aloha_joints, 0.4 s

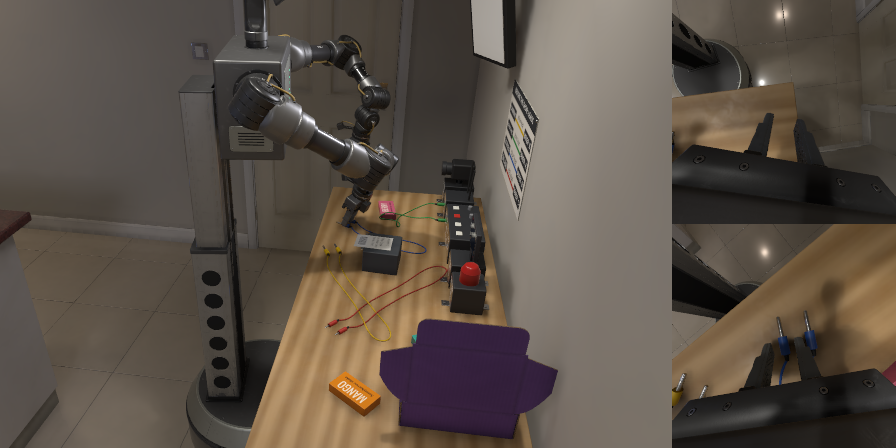R joints 55 -12 -94 64 -71 -11 15, 327 130 29, -31 21 -93, 56 83 0, 30. L joints 85 53 -121 112 -74 -7 -61, 342 423 124, -27 15 -95, 48 87 0, 30. Torso joints 933. Base. Camera 243 -1594 962, 2 88 -48, 100 -1 2
[1.481, 0.932, -2.105, 1.955, -1.297, -0.121, -1.061, 0.27, 0.956, -0.205, -1.635, 1.123, -1.232, -0.193, 0.259, 0.27, 0.933, 0.000, 0.000, 0.000]

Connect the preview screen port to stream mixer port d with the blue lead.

[1.482, 0.933, -2.105, 1.955, -1.296, -0.120, -1.062, 0.27, 0.941, -0.213, -1.652, 1.083, -1.207, -0.193, 0.228, 0.27, 0.933, 0.000, 0.000, 0.000]
